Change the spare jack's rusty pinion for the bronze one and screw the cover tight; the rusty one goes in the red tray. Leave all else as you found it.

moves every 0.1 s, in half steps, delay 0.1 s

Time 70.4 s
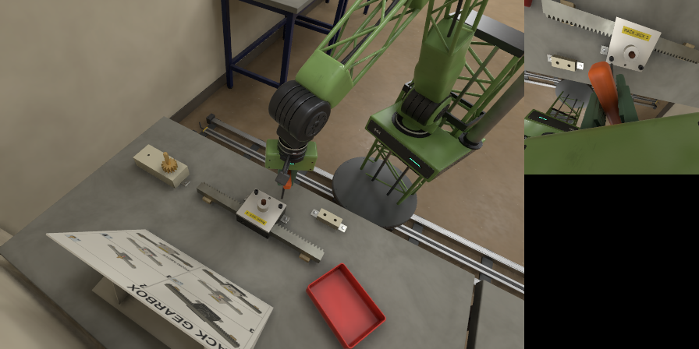C554 R521654350500600500400500503017e598529411

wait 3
R500510500
R500522500
R500532500
R500536500
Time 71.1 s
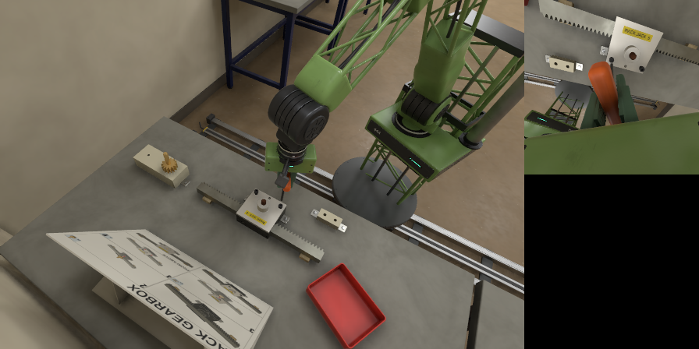C554 R521657350500600500400500503017e597530410

R500532500
R500524500498502500500
R500518500
R500514500500500500500
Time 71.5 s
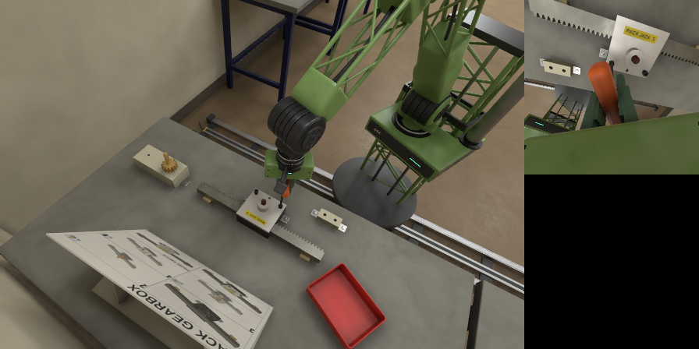C554 R521664350500600499400500504017e594532408

R500508500
hold
hold
R500502500500468500500
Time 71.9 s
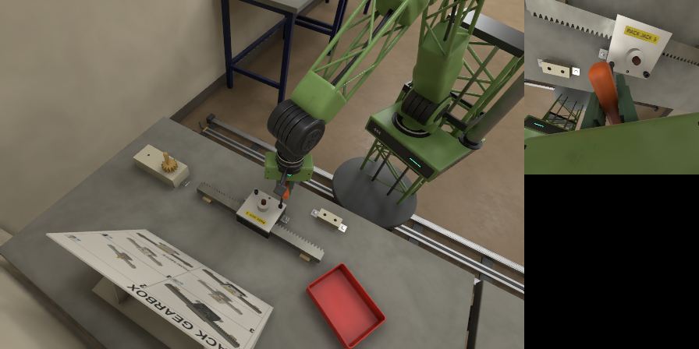C554 R521665350500600499400500504017e594532408

R500502500500436500500
R500502500500426500500
R500502500500424500500
R500502500500424500500
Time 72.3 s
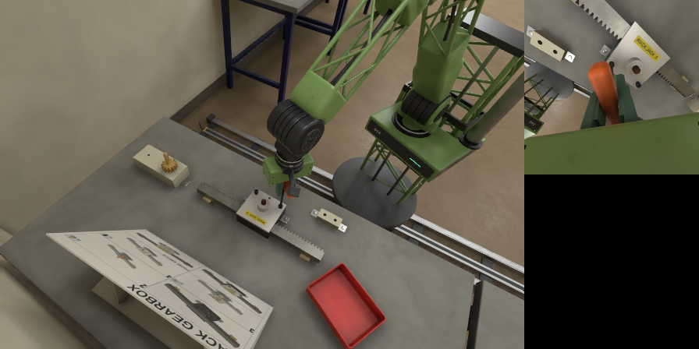C554 R521665350500600499408500460017e594532408

R500502498500428500500
R500502498500438500500
R500500500500452500500
R500492500
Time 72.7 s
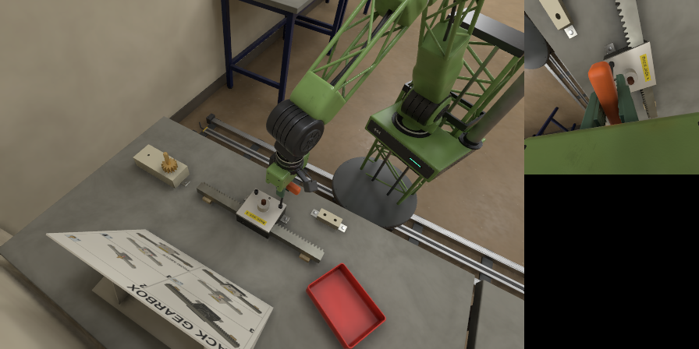C554 R521665350500600500443500418017e594532408

R500484500500508500500
R500484500500542500500
R500494500500568500500
R500500498500578500500
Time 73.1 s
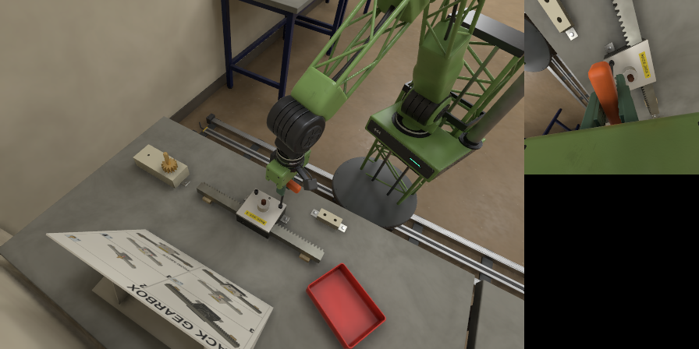C554 R521662350500600499423500437017e595532409

R500500500500580500500
R500500500500580500500
R500500500500580500500
R500500500500578500500
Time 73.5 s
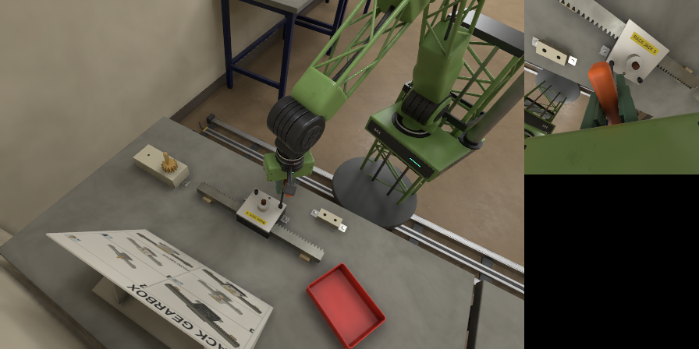C554 R521663350500600499400500493017e595532409

R500504500500554500500
R500510500
R500512500
R500508500500500500500
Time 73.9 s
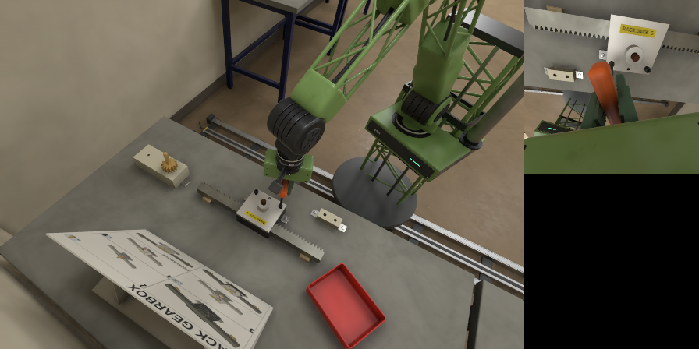C554 R521664350500600499401500516017e594532408

R500504500
hold
hold
R500502500500466500500
R500502500500432500500
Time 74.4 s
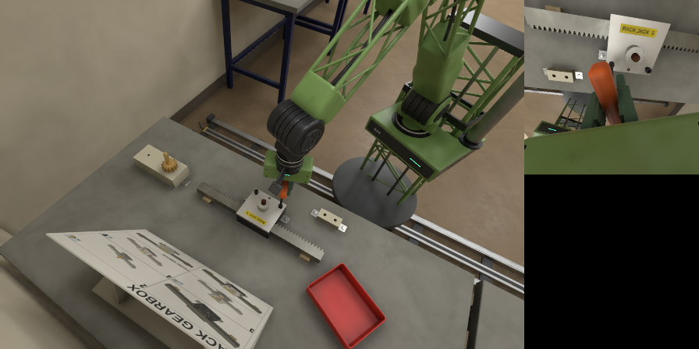C554 R521665350500600499401500513017e594532408

R500502500500422500500
R500500500500420500500
R500500500500420500500
R500500500500420500500
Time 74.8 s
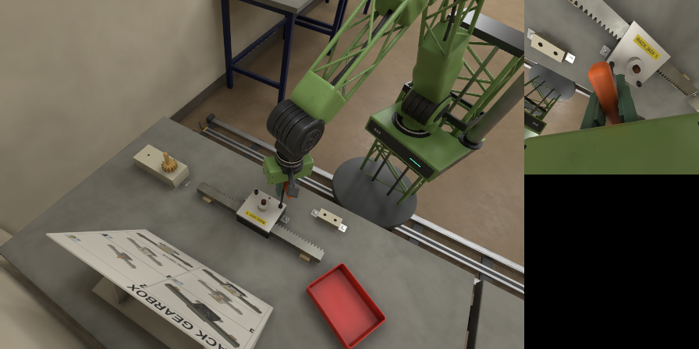C554 R521665350500600499411500455017e594532408

R500500500500420500500
R500502500500420500500
R500502500500420500500
R500500500500420500500
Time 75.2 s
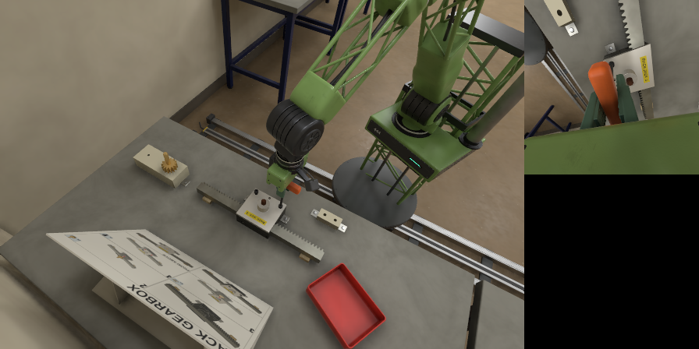C554 R521665350500600499447500415017e594532408

R500500500500420500500
R500500500500420500500
R500500500500422500500
R500500500500422500500
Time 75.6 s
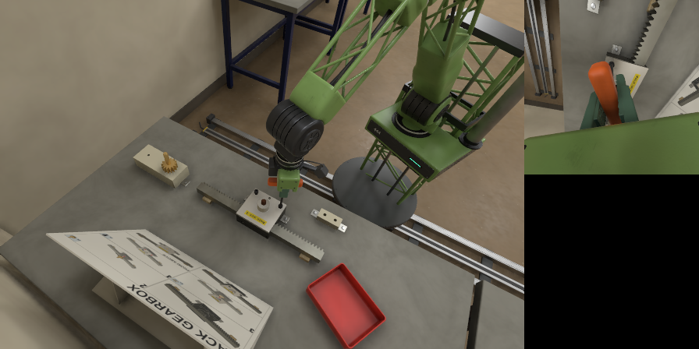C554 R521665350501600500505500400017e594532408

R500500500500420500500
R500500500500420500500
R500500500500420500500
R500500500500420500500
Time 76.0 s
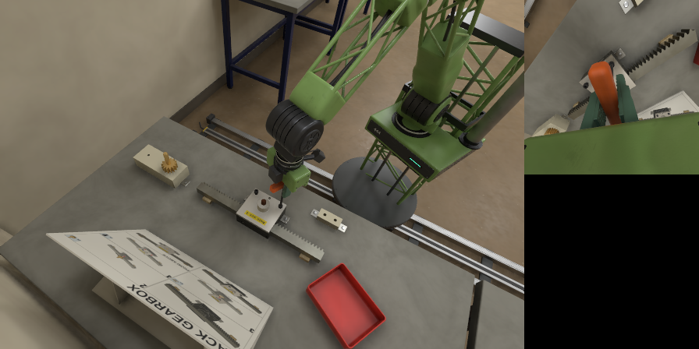C554 R521665350501600500567500426017e594533408

R500500500500420500500
R500500500500420500500
R500502500500420500500
R500502500500420500500
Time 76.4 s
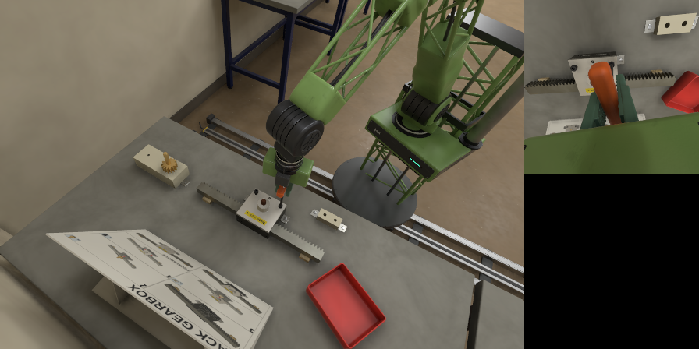C554 R521665350501600500598500478017e594533408

R500502500500420500500
R500500500500420500500
R500500500500422500500
R500500500500422500500
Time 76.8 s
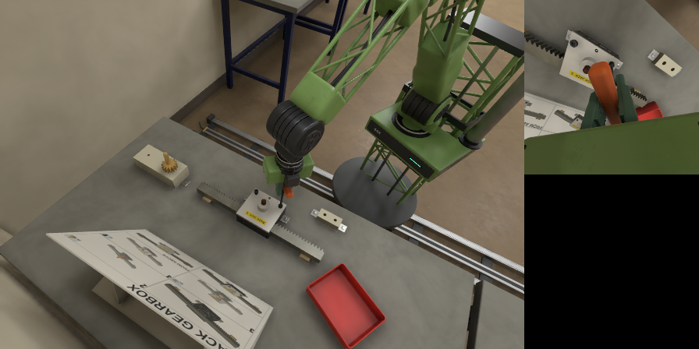C554 R521665350500600501592499538017e594532408

R498500500500420500500
R498500500500420500500
R500500500499420502500
R500502500499420502500
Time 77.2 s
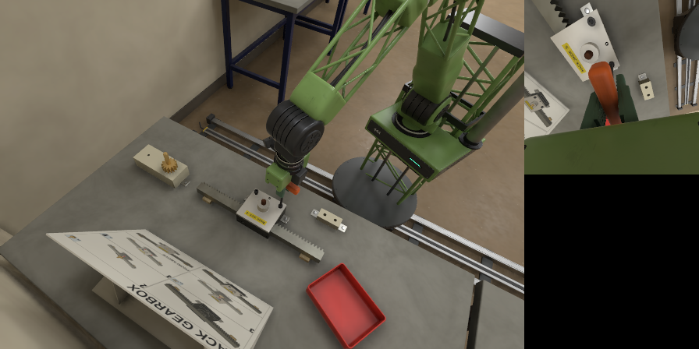C554 R521664350500600500554499584017e594532408

R500502500500420500500
R498502499500420500500
R500502500500420502500
R500502500500424502500
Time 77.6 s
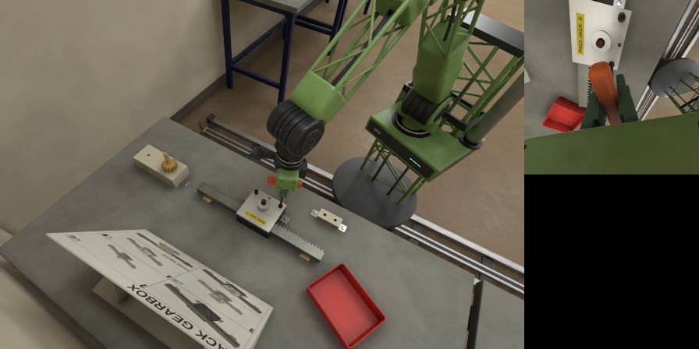C554 R521664350500600500495500600017e594532408

R498500500500438500500
R498498500500458500500
R500490500500484500500
R500484500500514502500
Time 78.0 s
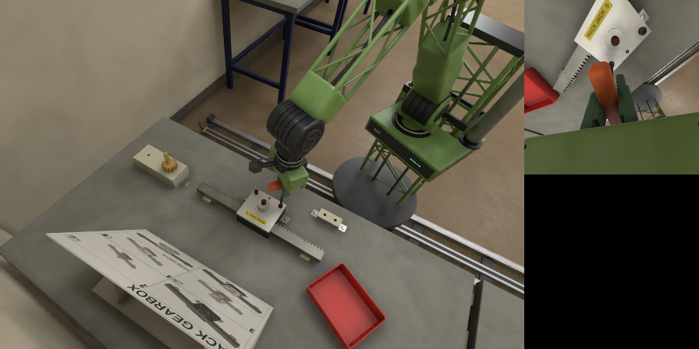C554 R521664350500600500456500590017e594532408

R500488500500546500500
R500496500500570500500
R498500500500578500500
R500498500500578500500
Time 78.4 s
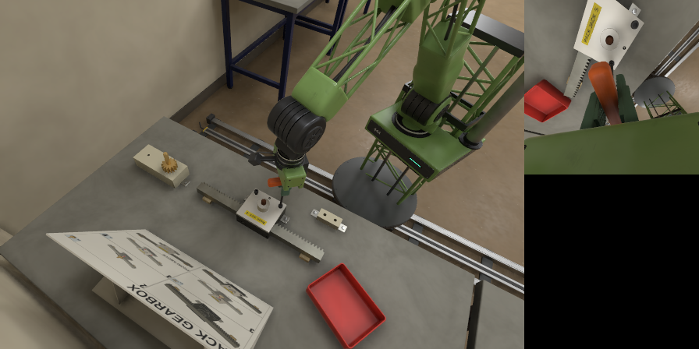C554 R521662350500600500494500600017e595532408

R500500500500578500500
R500500500500578500500
R500500500500578500500
R500500500500578500500
